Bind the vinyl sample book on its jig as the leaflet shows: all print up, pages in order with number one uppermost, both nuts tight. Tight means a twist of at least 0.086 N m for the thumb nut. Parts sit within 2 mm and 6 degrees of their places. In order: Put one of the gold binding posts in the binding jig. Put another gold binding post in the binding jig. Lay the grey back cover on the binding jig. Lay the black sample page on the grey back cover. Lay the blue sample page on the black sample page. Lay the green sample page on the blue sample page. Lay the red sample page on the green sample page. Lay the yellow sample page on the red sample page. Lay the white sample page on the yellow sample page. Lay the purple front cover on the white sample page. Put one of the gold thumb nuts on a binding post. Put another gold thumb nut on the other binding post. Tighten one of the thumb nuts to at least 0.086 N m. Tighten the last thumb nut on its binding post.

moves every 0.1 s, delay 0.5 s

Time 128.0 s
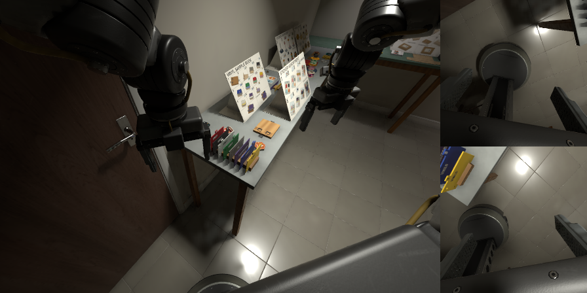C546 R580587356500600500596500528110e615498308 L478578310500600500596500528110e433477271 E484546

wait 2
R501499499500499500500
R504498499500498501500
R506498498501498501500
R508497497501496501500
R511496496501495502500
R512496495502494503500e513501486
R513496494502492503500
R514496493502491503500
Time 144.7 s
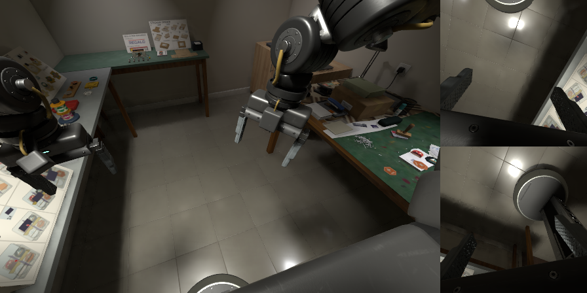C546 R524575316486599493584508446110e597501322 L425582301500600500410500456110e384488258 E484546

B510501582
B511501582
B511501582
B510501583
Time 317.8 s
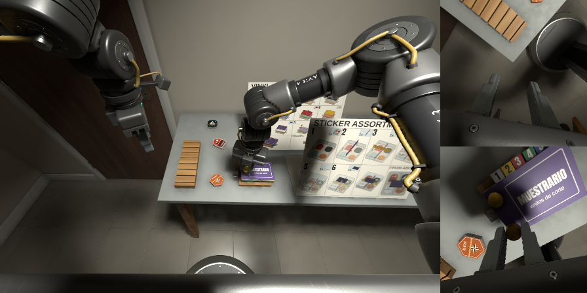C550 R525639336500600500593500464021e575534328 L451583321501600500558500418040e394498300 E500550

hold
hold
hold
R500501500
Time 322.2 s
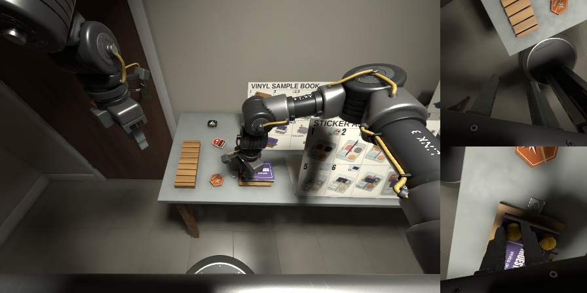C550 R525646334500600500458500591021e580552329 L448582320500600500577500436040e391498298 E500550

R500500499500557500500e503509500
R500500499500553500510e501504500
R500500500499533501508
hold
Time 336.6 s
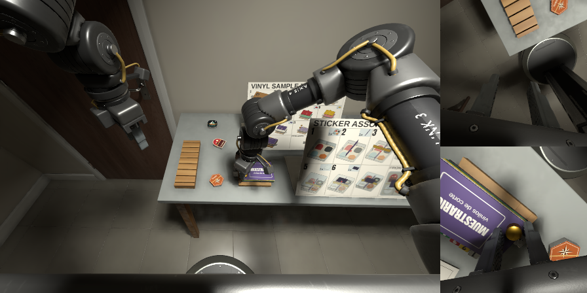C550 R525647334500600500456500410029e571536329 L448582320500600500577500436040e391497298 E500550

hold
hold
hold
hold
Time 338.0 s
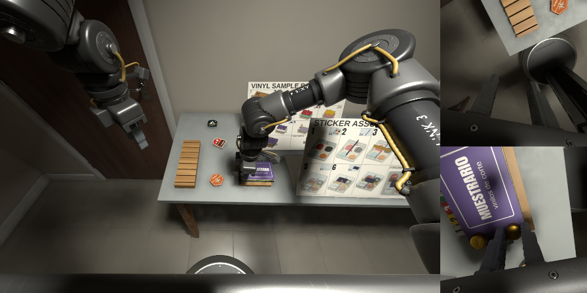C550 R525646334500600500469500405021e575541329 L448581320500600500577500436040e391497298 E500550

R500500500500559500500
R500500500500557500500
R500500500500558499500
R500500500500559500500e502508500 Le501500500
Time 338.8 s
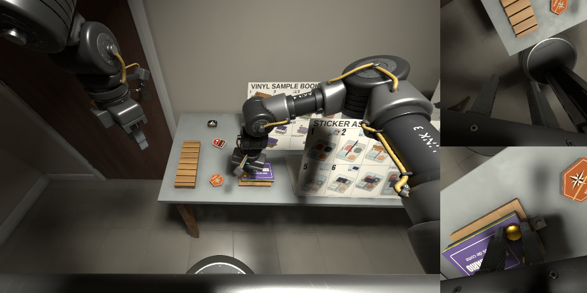C550 R525647335500600500413500549021e579551329 L448582320500600500577500436040e391497298 E500550

R500500500500534500500
R500500500500529500500e500500501
R500500500500527500500e497493500
R500500500500527500500
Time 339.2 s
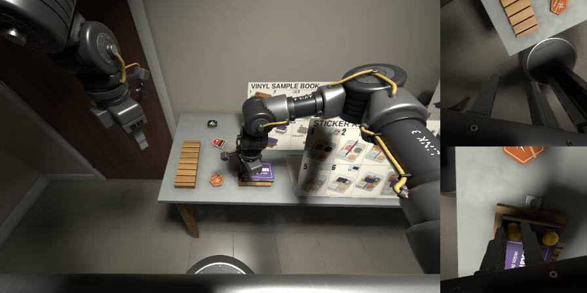C550 R525647334500600500483500599021e579551329 L448582320500600500577500436040e391497298 E500550

R500500500500526500500
R500500500500516500500
hold
hold
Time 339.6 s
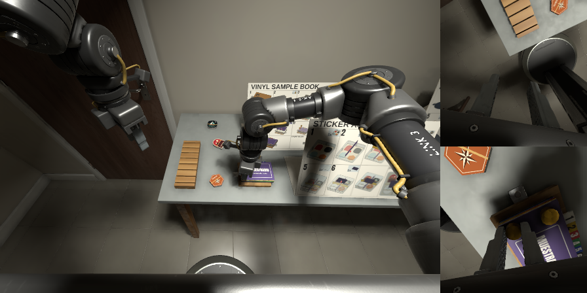C550 R525647334500600500535500594021e579552329 L448582320500600500577500436040e391498298 E500550

hold
R500500500500510500500e499497500
R500500500500518500500
R500500500500514500500
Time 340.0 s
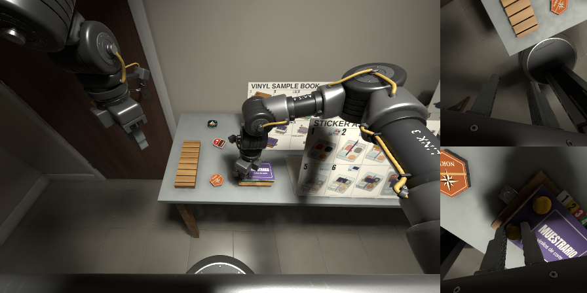C550 R525646334500600500560500580021e579552329 L448581320500600500577500436040e391497298 E500550

hold
hold
R500500500500501500519
hold
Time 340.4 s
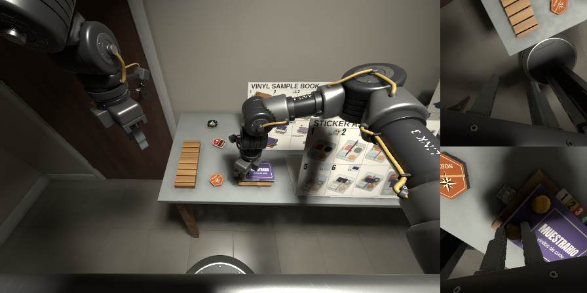C550 R525647334500600500565500576021e579552329 L448582320500600500577500436040e391497298 E500550

hold
hold
hold
hold
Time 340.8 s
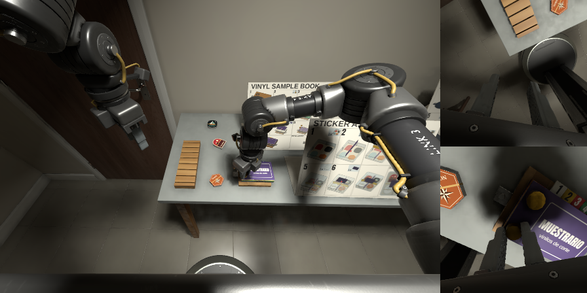C550 R525647334501600500573500568021e579552329 L448582320500600500577500436040e391497298 E500550

R500499499
R500494500
R500487500
R501476499e502474499
R503466498e504464497
R507461494e509463494
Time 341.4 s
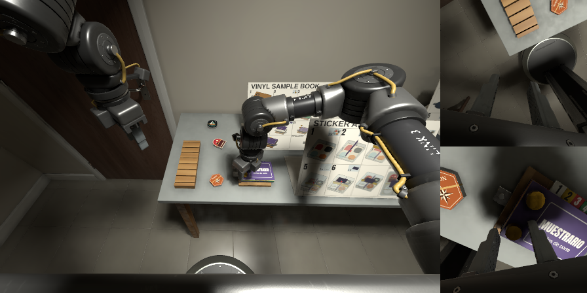C550 R525647334501600500574500567040e579552329 L448582320500600500577500436040e391497298 E500550

R513459490e515462491
R519459487e520457487
R523462485e524462485
R523467484e525472485
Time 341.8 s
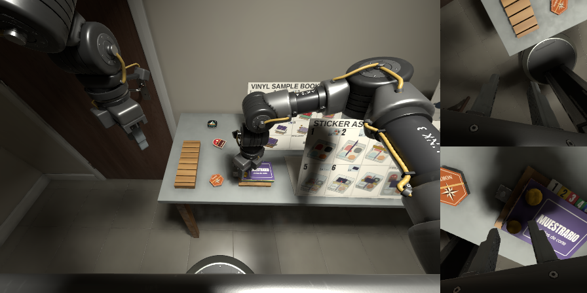C550 R525641334500600500574500567040e580547329 L448582320500600500577500436040e391497298 E500550

R520470486e523477485
R514479490
R508487494
R504494497
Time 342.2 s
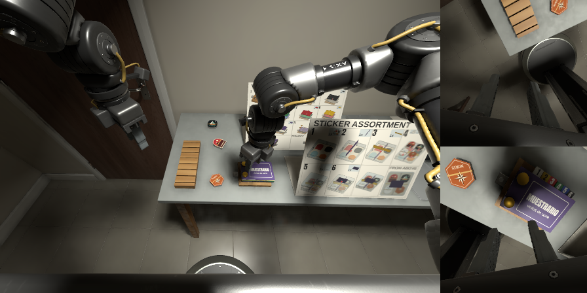C550 R530623331500600501574499567040e586529325 L448582320500600500577499436040e392497298 E500550

hold
hold
hold
hold
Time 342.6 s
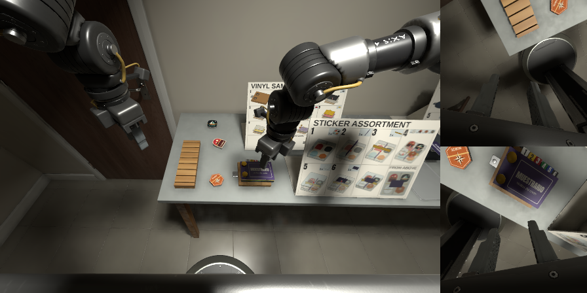C550 R539610325500600501574499567040e595519319 L448581320500600500577500436040e391497298 E500550

hold
hold
hold
hold
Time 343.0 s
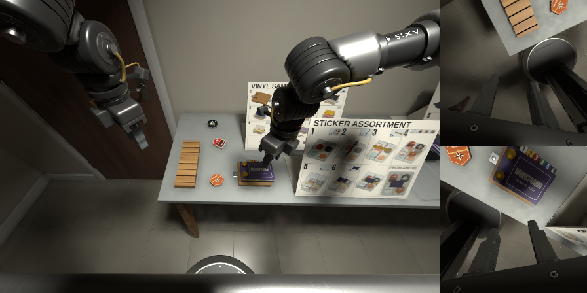C550 R540609324500600500574500567040e596518318 L448581320500600500577500436040e391497298 E500550

hold
hold
hold
hold
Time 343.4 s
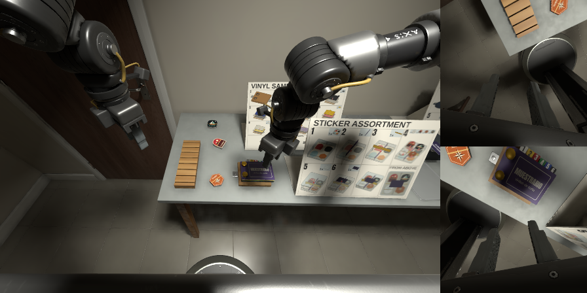C550 R540609324501600500574500567040e596518318 L448581320500600500577500436040e391497298 E500550

hold
hold
hold
hold
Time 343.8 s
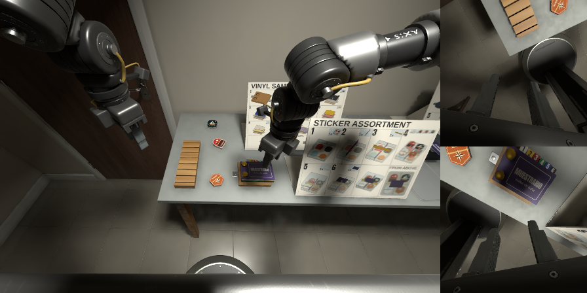C550 R540609324500600500574500567040e596518318 L448581320500600500577500436040e391497298 E500550

done
